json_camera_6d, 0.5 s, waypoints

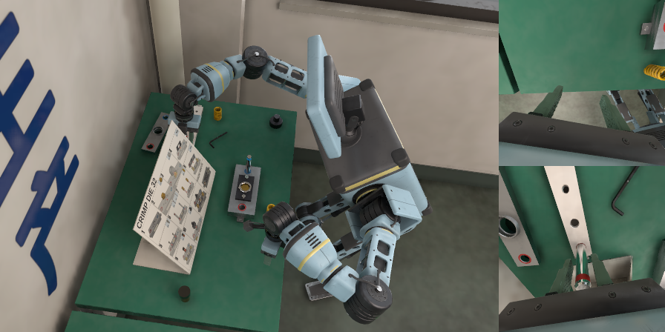R -243 -92 1692, -8 70 71, 99 14 -2, 35. L 71 267 1399, -6 59 80, 39 -73 56, 70. Base. Camera 2260, 6 -58 -81
{"right": {"position": [-0.243, -0.092, 1.692], "rotation": [0.114, -0.704, 0.701, 0.990, 0.137, -0.024], "gripper": 0.035}, "left": {"position": [0.071, 0.267, 1.399], "rotation": [-0.919, -0.344, 0.190, 0.389, -0.729, 0.563], "gripper": 0.070}, "base": [0.000, 0.000, 0.000]}

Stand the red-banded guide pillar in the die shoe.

{"right": {"position": [-0.245, -0.079, 1.711], "rotation": [0.114, -0.703, 0.702, 0.990, 0.137, -0.023], "gripper": 0.034}, "left": {"position": [0.071, 0.267, 1.399], "rotation": [-0.919, -0.344, 0.190, 0.389, -0.729, 0.563], "gripper": 0.070}, "base": [0.000, 0.000, 0.000]}
